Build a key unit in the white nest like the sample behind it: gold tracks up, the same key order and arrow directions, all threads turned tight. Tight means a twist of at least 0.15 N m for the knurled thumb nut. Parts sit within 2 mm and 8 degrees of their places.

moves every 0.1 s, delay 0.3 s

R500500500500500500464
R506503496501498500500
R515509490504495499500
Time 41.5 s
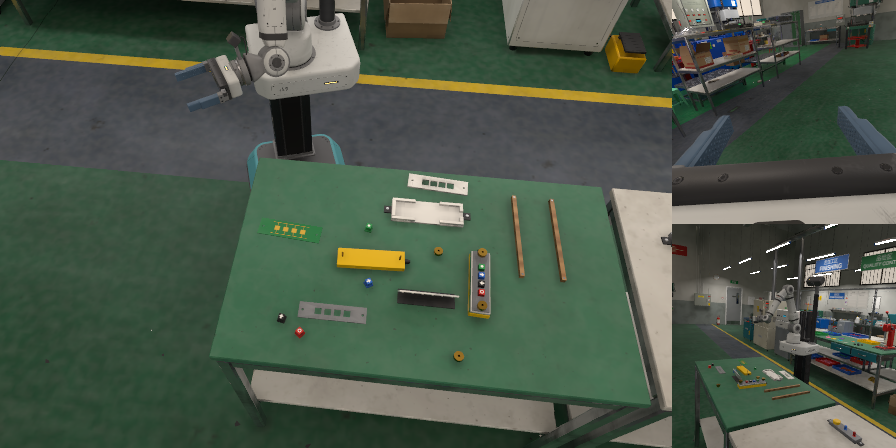C557 R408708475410507458458504591110e462629556

R523514485507492497500
R528517482510489496500
R528518483512487495500
R526517484512487494500
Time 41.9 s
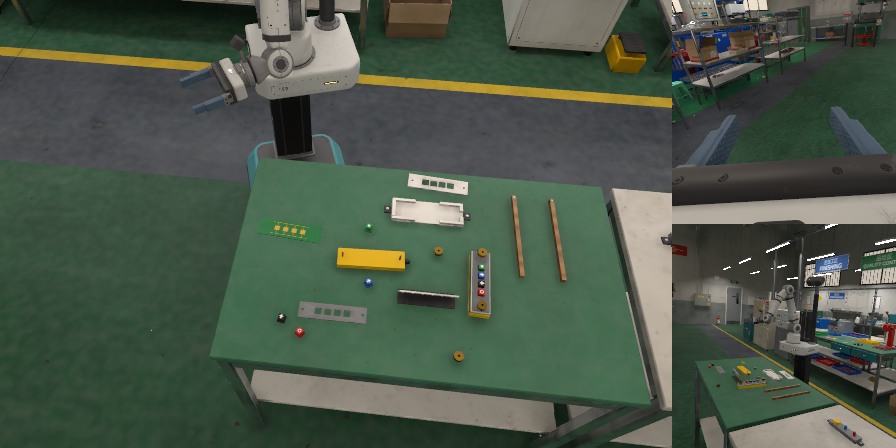C557 R414712471413511452452500588086e463630555

R524516485512487494500
R524515485512486495500
R525515485513485495500
R525515485513486495500
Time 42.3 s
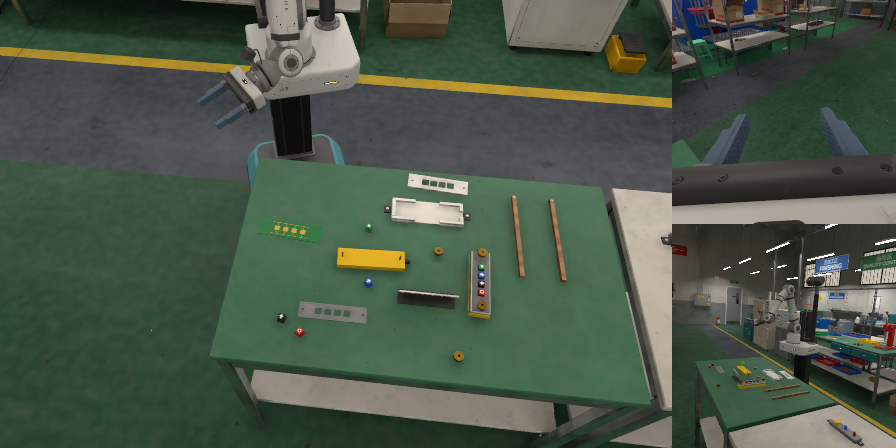C557 R425719464425527440436489576074e465629556

R525515486512486495500
R525516486511485496500
R525515486511484496500
R525515486511484496500
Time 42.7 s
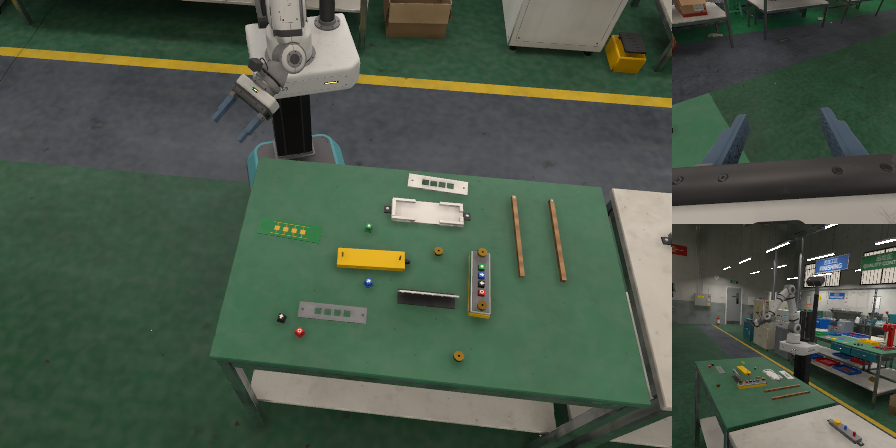C557 R436726458440544432421481558074e465629558

R525515486510485497500
R525515486510484497500
R526515487510483497500
R525514487509484497500
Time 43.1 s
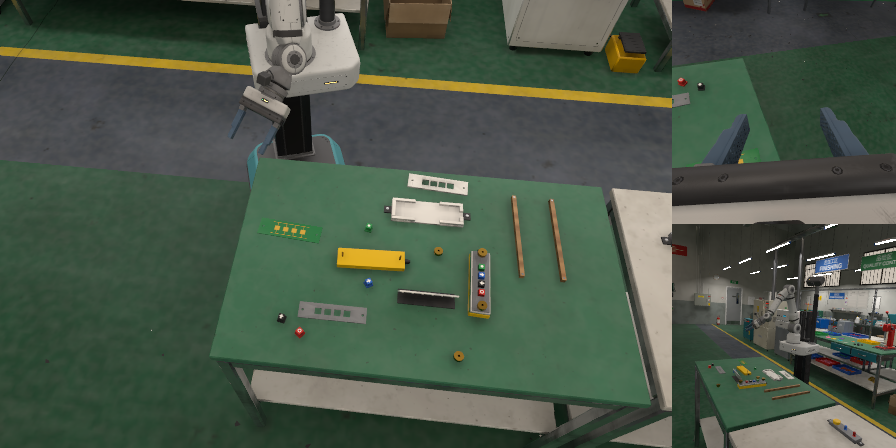C557 R447733452459557429409477534074e465630556

R526514487508484497500
R526514487508483497500
R525514488508482497500
R525513488507482497500
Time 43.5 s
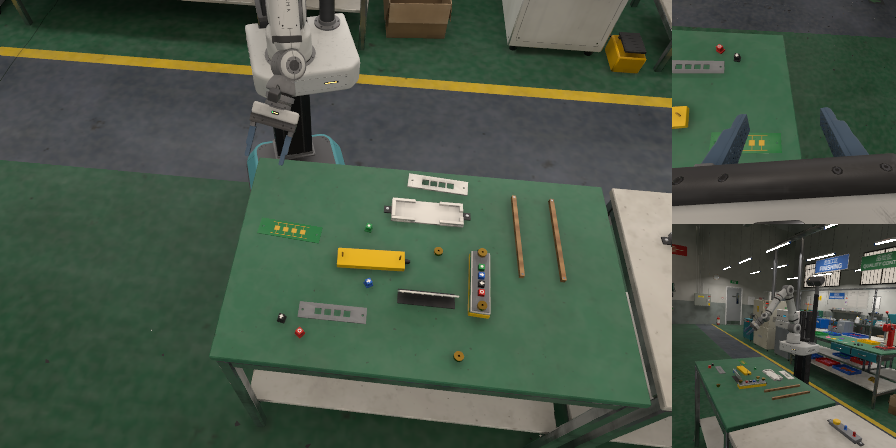C557 R459739446479568430403478508074e465631551

R526513488507482496500
R526513488506482496500
R526512488505482497500
R526512488504482496500
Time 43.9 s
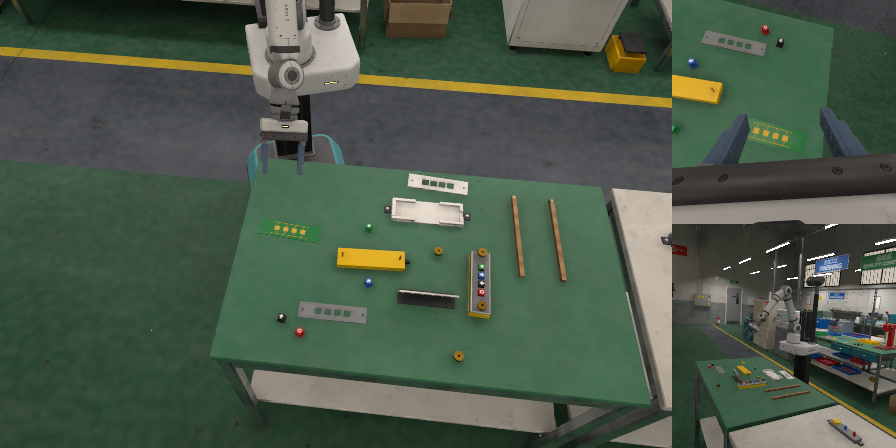C557 R470746441500577436404483479074e465634544

R526512488504482496500
R525511488503482496500
R525511489503482495500
R524511489502482495500
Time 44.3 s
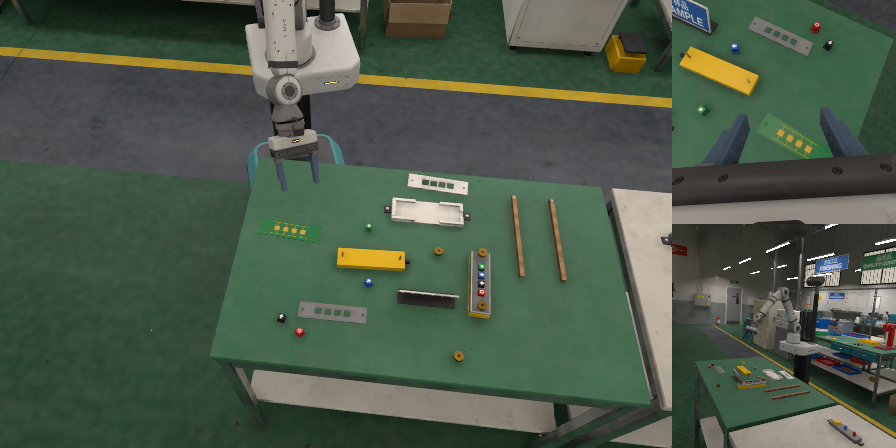C557 R481751436520581444412490453074e465639536

R524512489502482495500
R524511489501481495500
R524511489500481495500
R524511490499482494500
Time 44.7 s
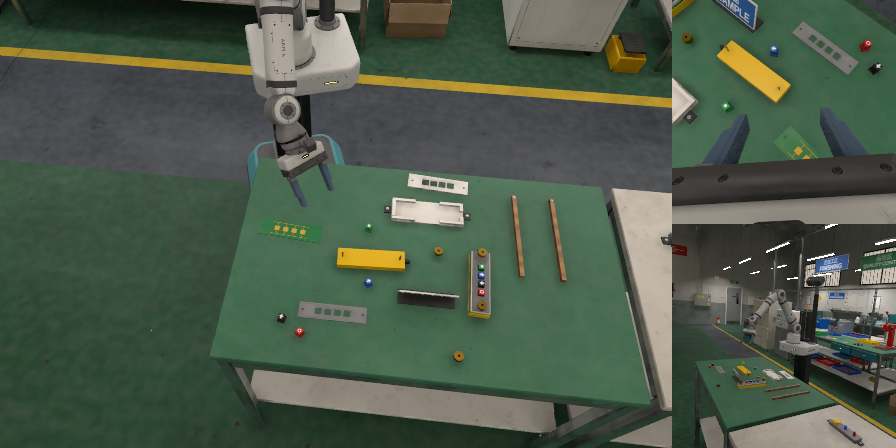C557 R492757432539581456428497431074e465645526

R524511490499482494500
R523510490498482494500
R522510491498482494500
R522510491497483494500
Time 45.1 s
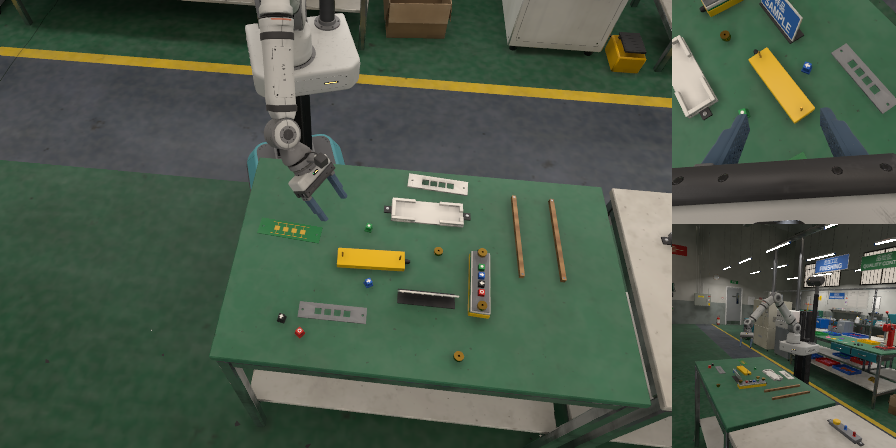C557 R502762427556577469450502414074e466654515

R523511490496483493500
R523512490496483493500
R522517489497484494500
R521524490497487495500
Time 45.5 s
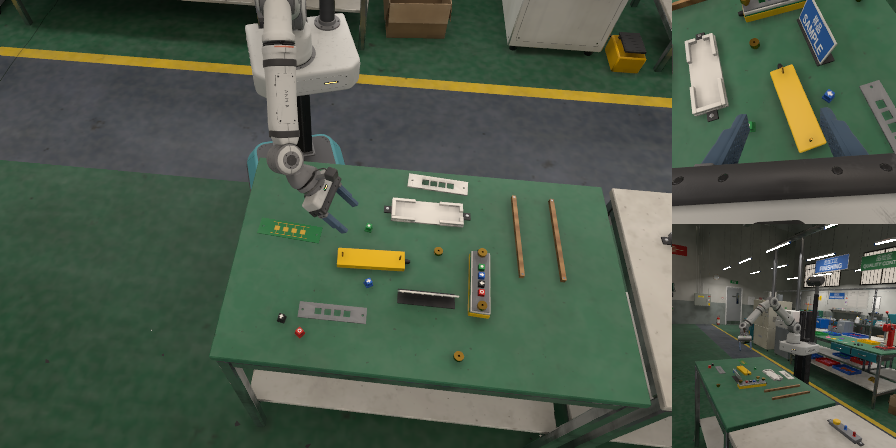C557 R512766423569570483474502403074e467666505

R515526493498492497500
R507521497500497499500
R501512500
R500505500
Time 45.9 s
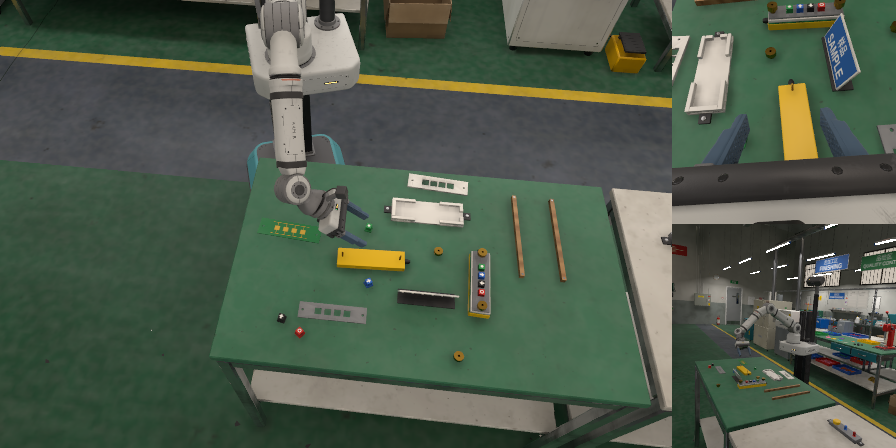C557 R521776419576565495494500400074e470681496

R500501500
hold
hold
R503499497
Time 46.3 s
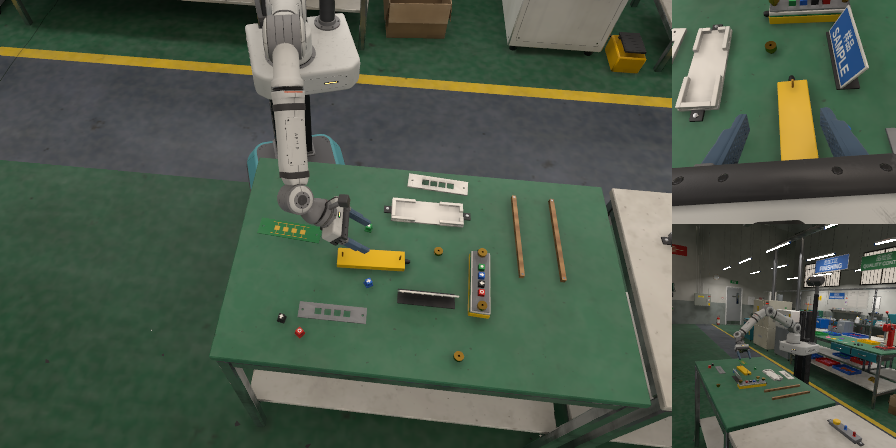C557 R521780419576565495494500400074e470684495

R508499493
R511508491
R510520491
R507528493
R504530497500500500500
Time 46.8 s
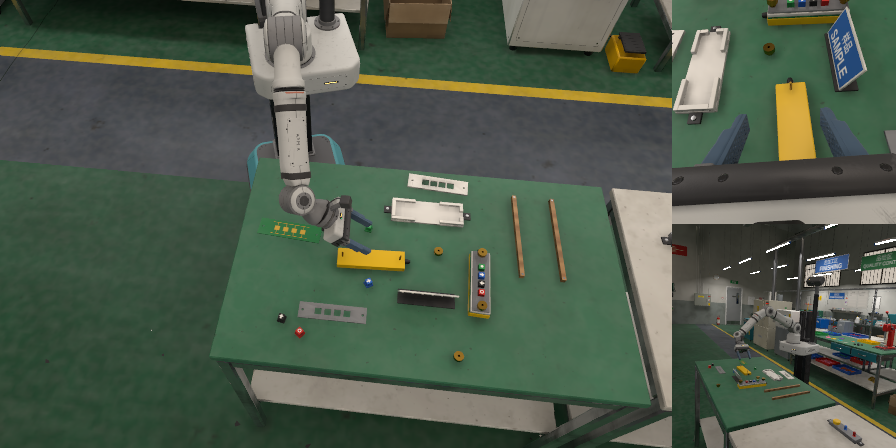C557 R523780417576565495494500400074e472687494

R501525499
R500518500
R500513500
R500512501
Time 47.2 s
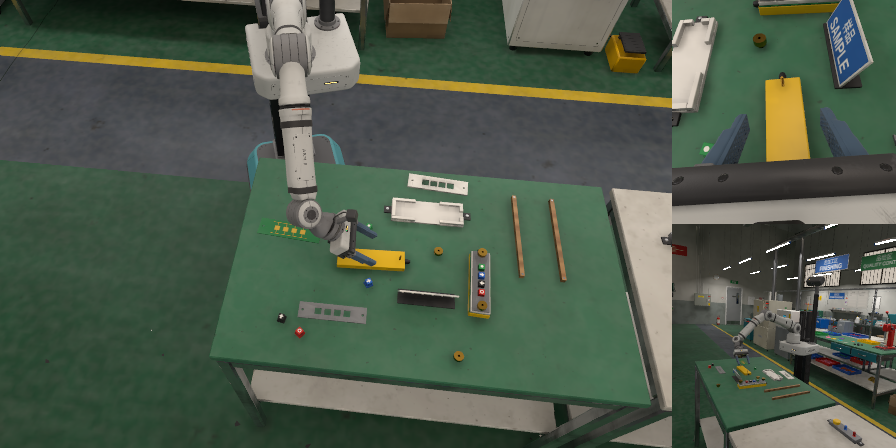C557 R526792415576565496494500400074e473697490

R500511501
R500509500
R500507500
R500505500
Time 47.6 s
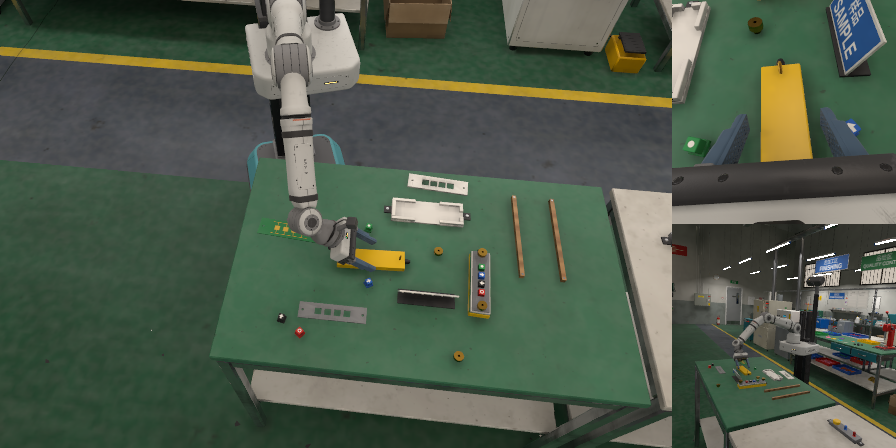C557 R526798415576565496494500400074e473701489

R500503500
hold
hold
R500499500500500500460
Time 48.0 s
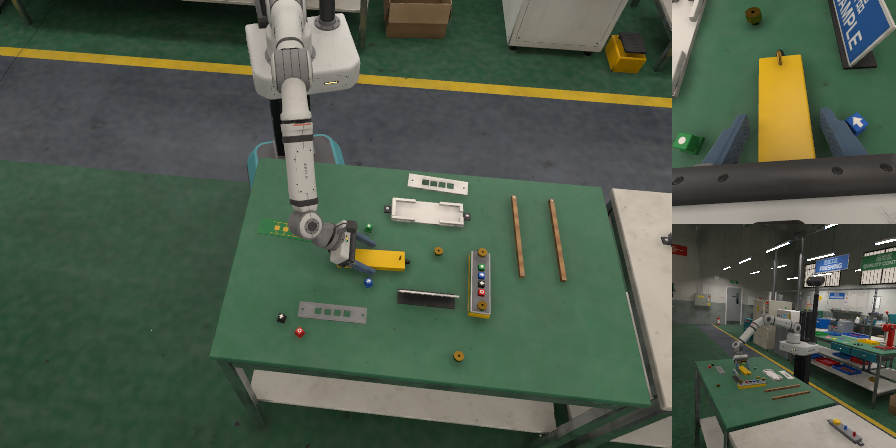C557 R526801415576565496494500400074e473703489

R500499500500500500460
R500500500500500500460
R500500500500500500460
R500500500500500500460
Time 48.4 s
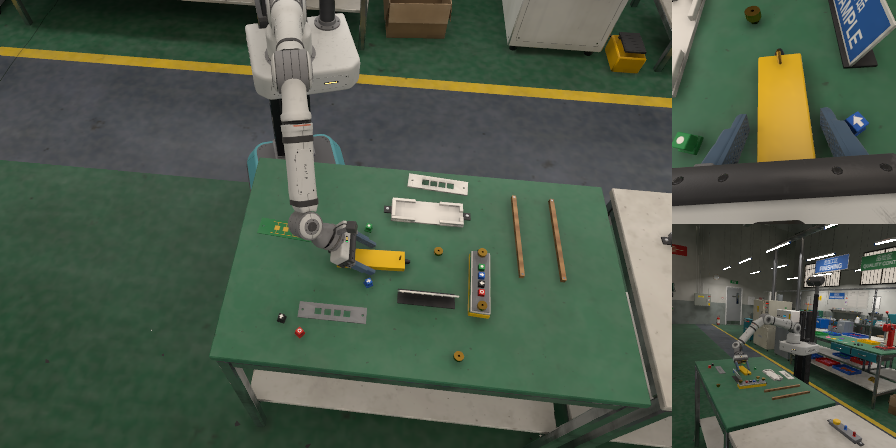C557 R526801415576565496494500400068e473703489

R500499500500500500490
R500499500500500500490
R500499500500500500490
hold
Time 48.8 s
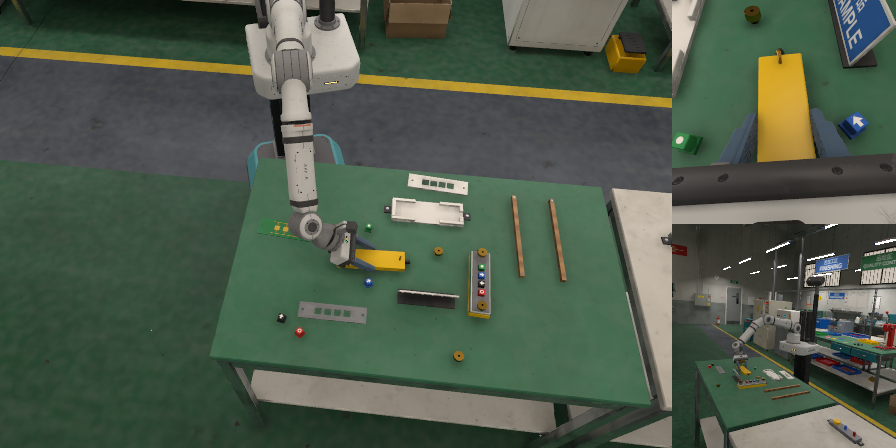C557 R526801415576565496494500400053e473703489

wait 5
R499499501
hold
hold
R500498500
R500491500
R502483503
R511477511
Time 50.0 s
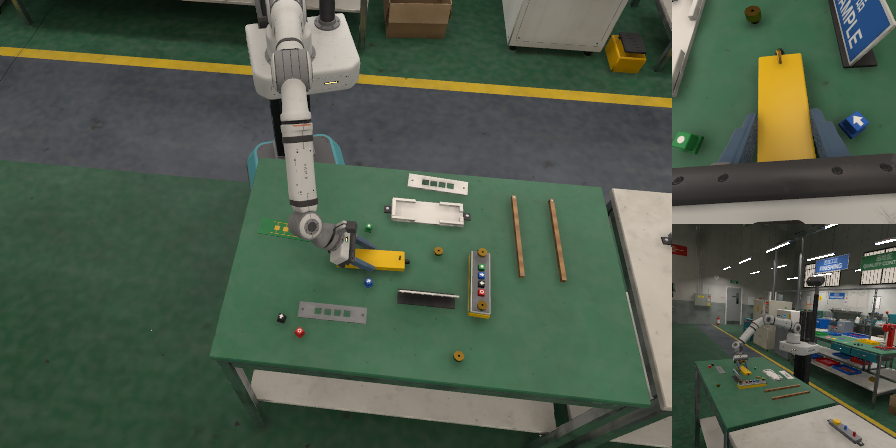C557 R526801415576565496494500400053e473703489

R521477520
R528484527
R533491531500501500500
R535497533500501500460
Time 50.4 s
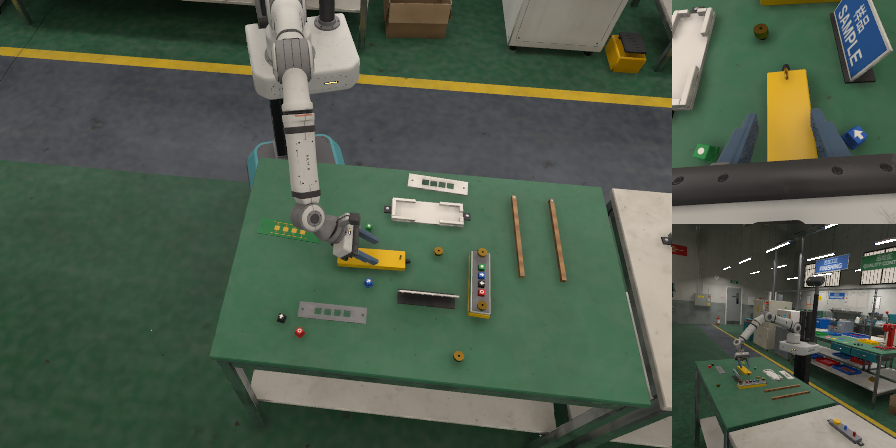C557 R531792419576565495494500400054e476693492

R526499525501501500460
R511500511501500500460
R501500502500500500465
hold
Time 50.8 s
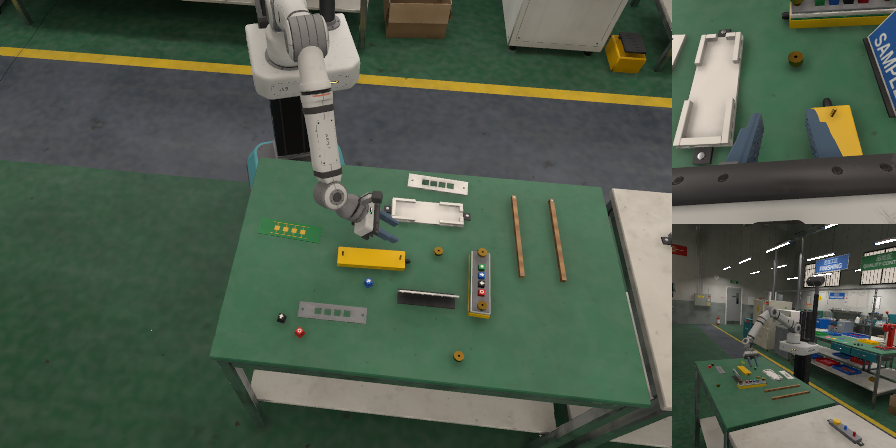C557 R544790432576565494492500400035e484684497

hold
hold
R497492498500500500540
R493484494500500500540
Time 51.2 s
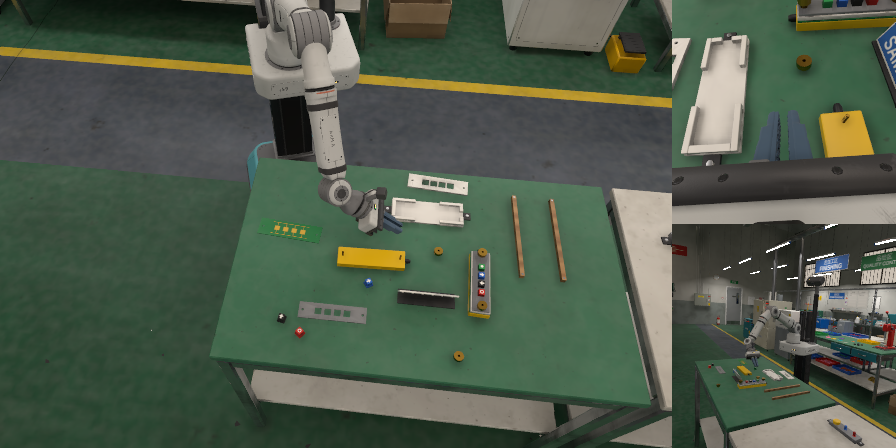C557 R544790432576565494492500400000e484683498

R482484486500500500540
R472490478500499500540
R466496473500499500540
R466500473500499500540
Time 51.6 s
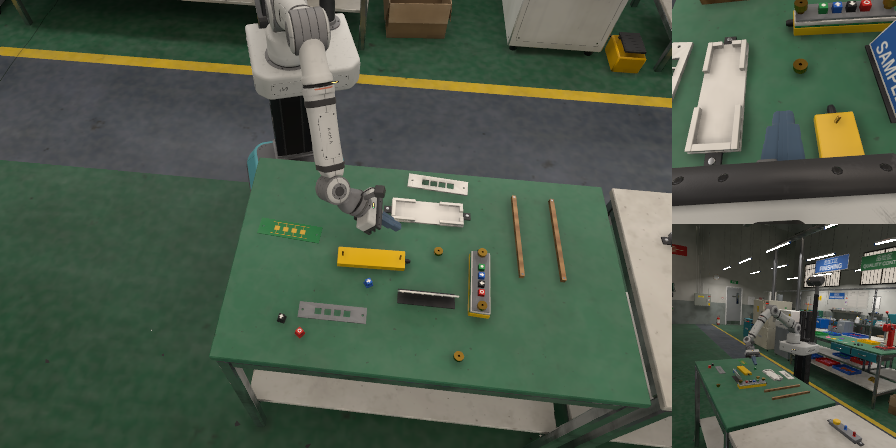C557 R541785429576565494492500400007e482681498

R471506478500500500540
R478510483500500500540
R488513490
R496512496
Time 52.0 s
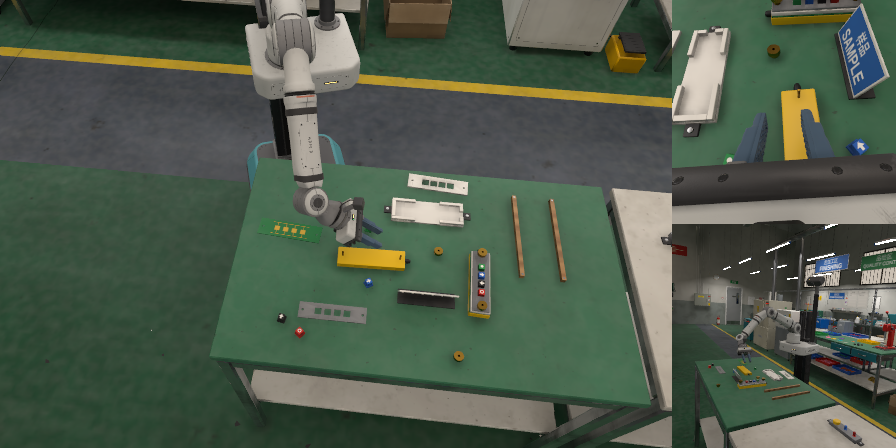C557 R527785418576565495494500400043e473688493

R499507500
hold
R500500500
hold
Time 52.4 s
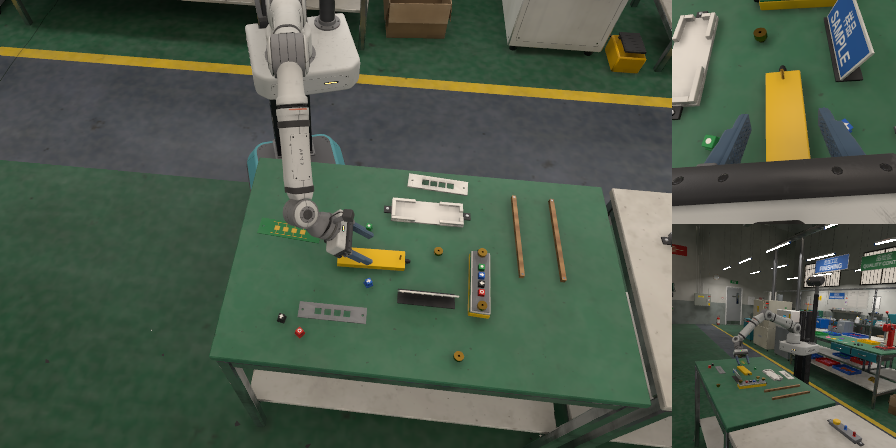C557 R523790416576565496494501400074e472693491

R501501500
R503507500
R507514499
R507519499
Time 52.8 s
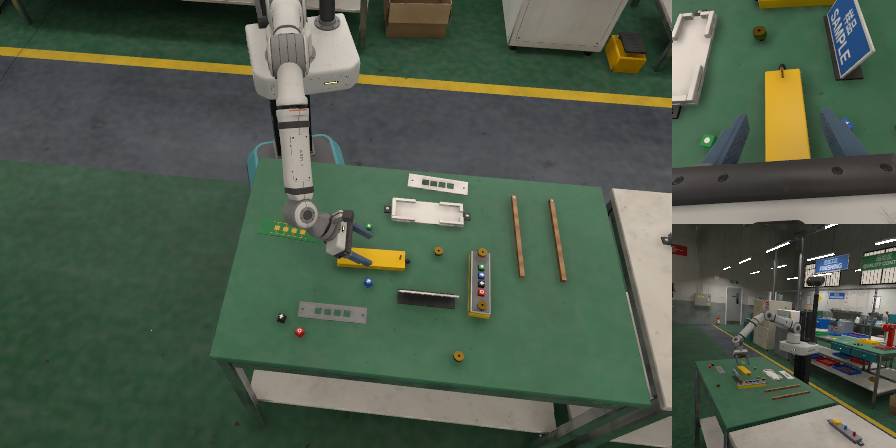C557 R524790416576565495494500400074e472694491

R505520500
R503516500
R501512500
R500506500
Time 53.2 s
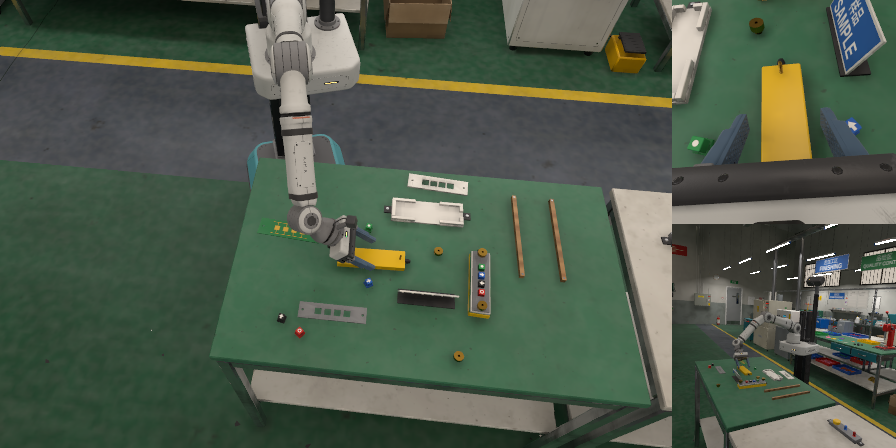C557 R526798415576565496494500400074e473700490

hold
hold
R500499500500500500460
R500499500500500500460
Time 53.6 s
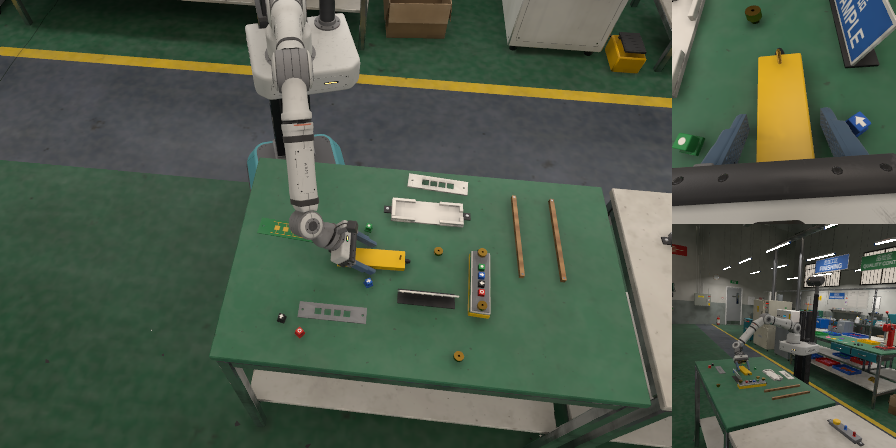C557 R526801415576565495494500400074e473702489

R500500500500500500460
R500500500500500500460
R500500500500500500460
R500500500500500500490
R500500500500500500490
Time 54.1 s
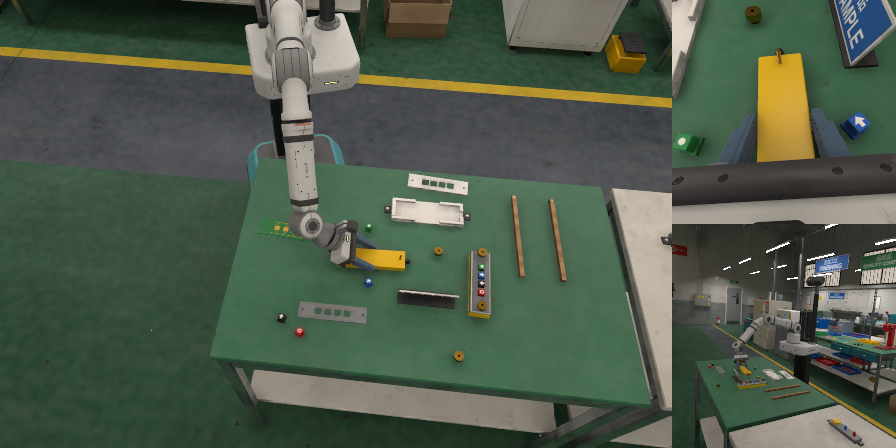C557 R526801415576565495494500400054e473702489

R500500500500500500490
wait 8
R500492501
R502484502
R510477510
R520476519
R528482527500501500500
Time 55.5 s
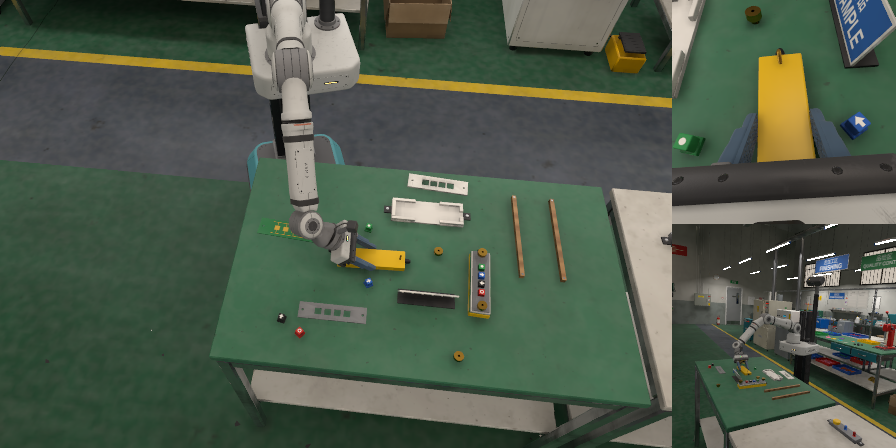C557 R526799415576565495494500400053e474700490

R533490532
R535496533
R536498533
R535499534500501500500
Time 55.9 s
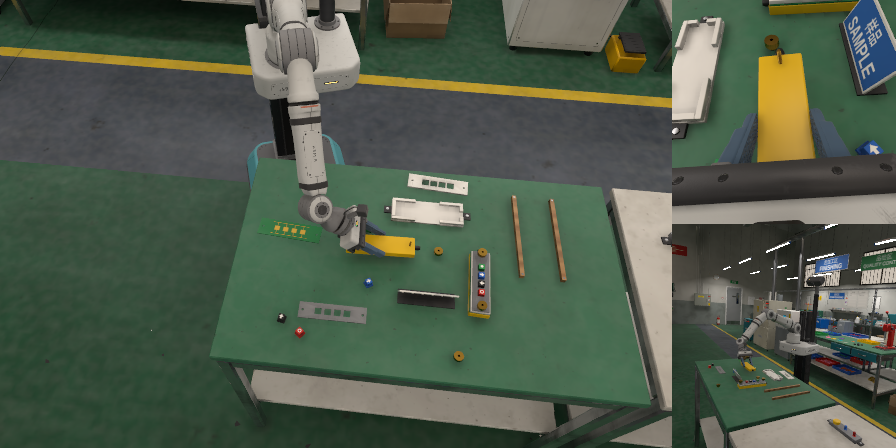C557 R536791424576565494492500400053e480687495

R535500534
R535499533
R534500532
R530502529501500500500
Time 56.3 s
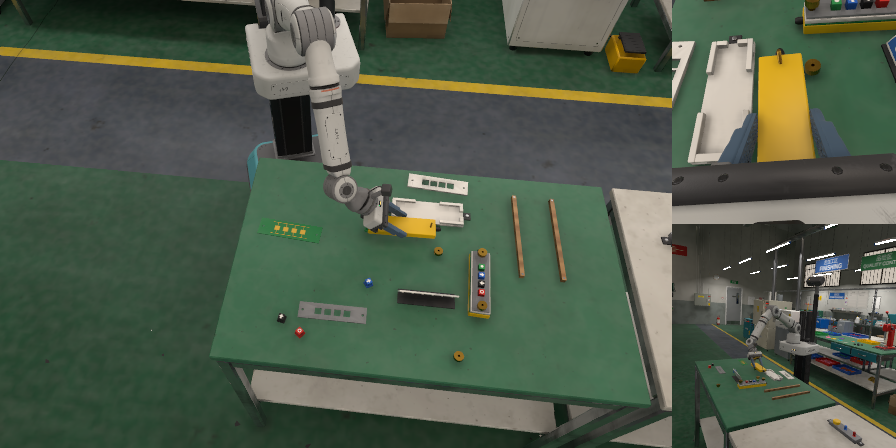C557 R551790439576565493491500400053e490680501

R525505524
R516508515
R508510508
R502506502
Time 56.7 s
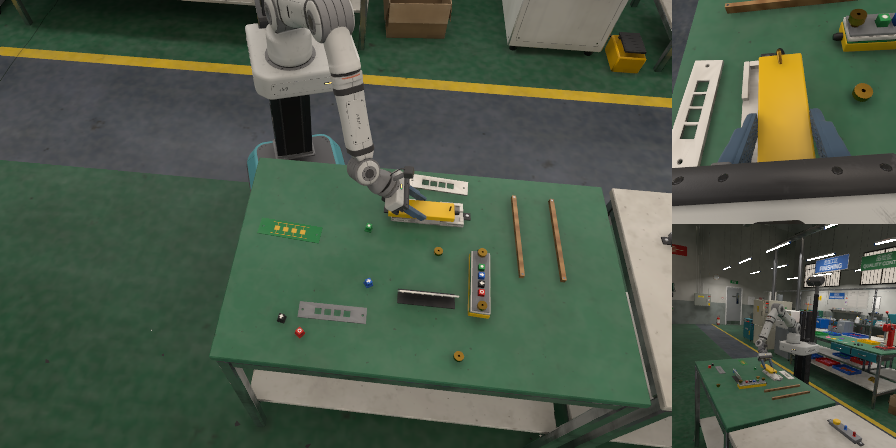C557 R565791452576565494491501400053e499677506

hold
hold
hold
R501501500499501499500
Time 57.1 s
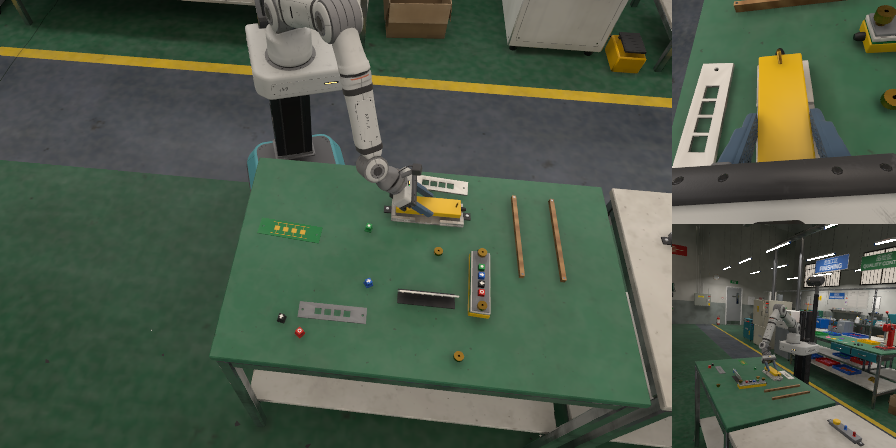C557 R568794455576565494491501400053e501678506

R502503500
R501504500
R500503499
R500501500
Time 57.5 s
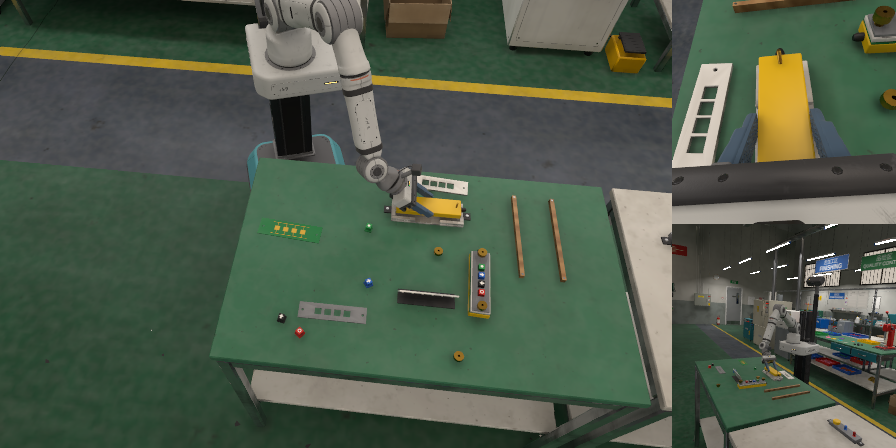C557 R569795455576564493490500400053e501679506

hold
hold
hold
R499500500
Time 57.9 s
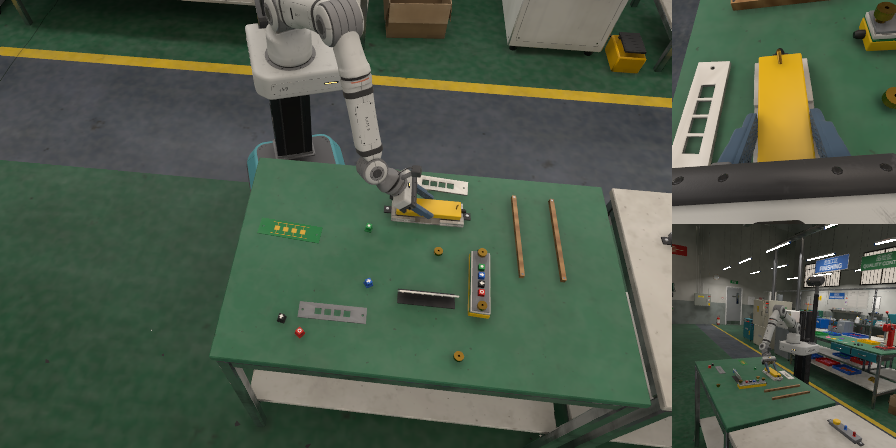C557 R569796455576564493490500400053e501680506

R499501500
R500503500
R500505500
R500507500
R500507500
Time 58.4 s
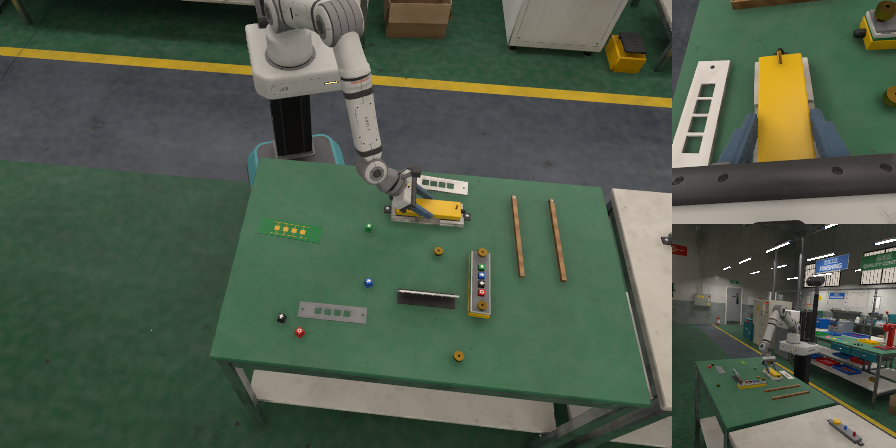C557 R569797455576564493490500400053e502680505

hold
hold
R500501501500500500513
hold
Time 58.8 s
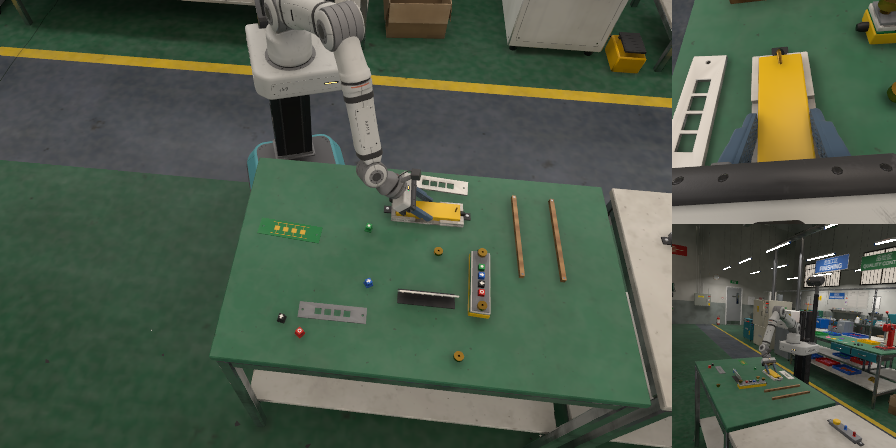C557 R569799455576564493490500400053e502682504

hold
R500500500
hold
hold
R500490500
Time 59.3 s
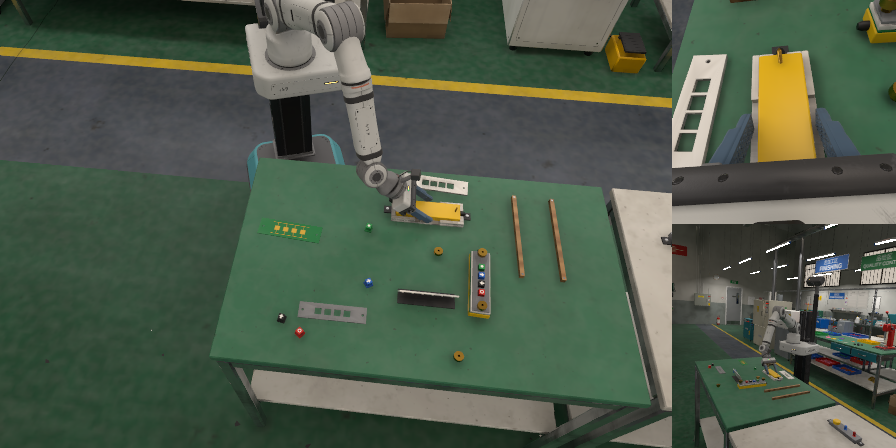C557 R569799455576564493490500400066e502683504

R498479500
R490468499
R480464497500500500506
R465471495
R453483494500501500500
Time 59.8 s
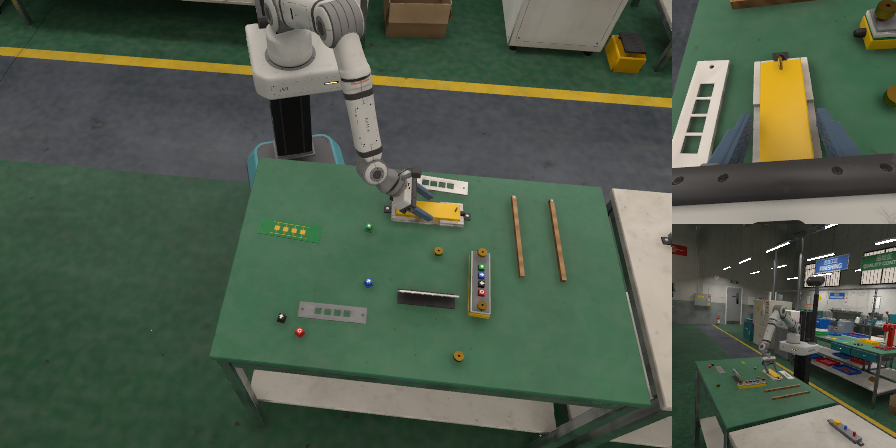C557 R568794455576564493490500400066e500676507

R447493493
R446498493500501500500
R446500493
R446500492500502500500
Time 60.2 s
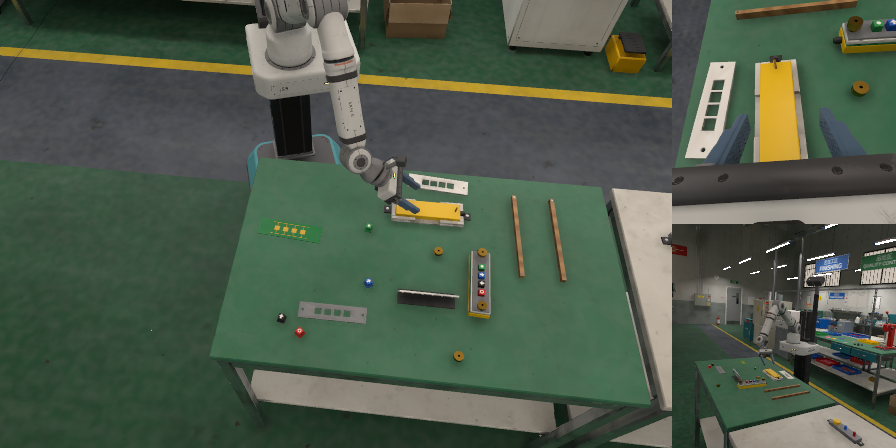C557 R552783452576564492489500401072e488668508

R446500492
R446500493500501500500
R447500493500501500500
R447501493
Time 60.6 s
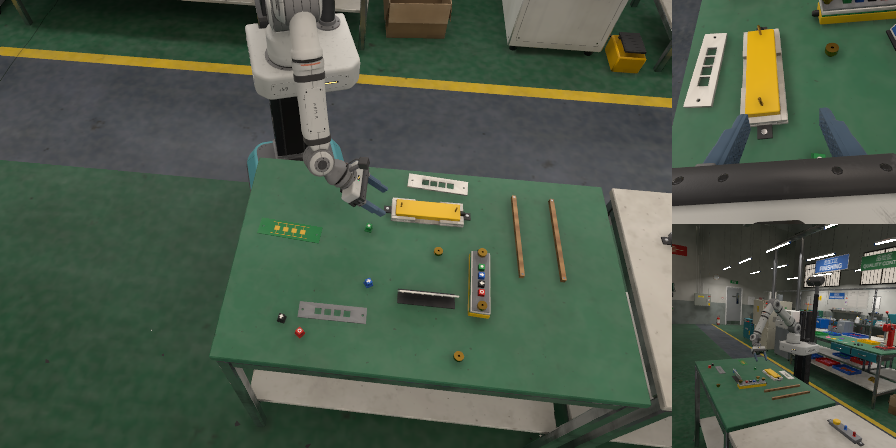C557 R528783449576564490487500401072e473667505

R446500492500501500500
R446500492500502500500
R446500493
R447501493500501500500
